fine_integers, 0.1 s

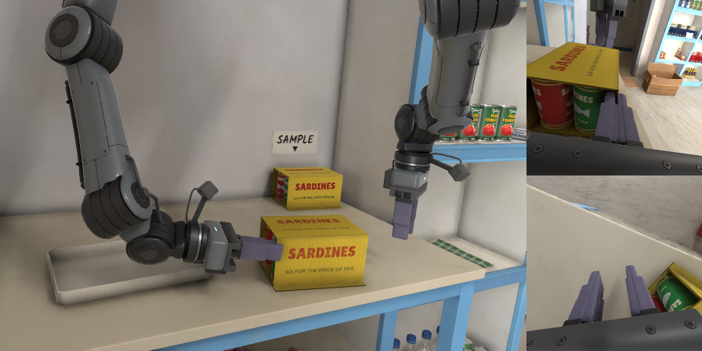R 116 -311 86, 0 0 -100, -95 31 0, 32. L -48 -88 71, 47 -87 -15, -88 -47 -3, 2. Base. Camera -740 -216 361, 95 21 -22, 23 -97 6
11603,-31108,8648,-18481,25375,36,3177,-4819,-8757,7144,16910,-10536,14764,199,0,0,0

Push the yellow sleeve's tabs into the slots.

11601,-31160,8676,-18467,25370,40,3177,-4816,-8757,6959,17009,-10583,14645,328,-9,-6,-1
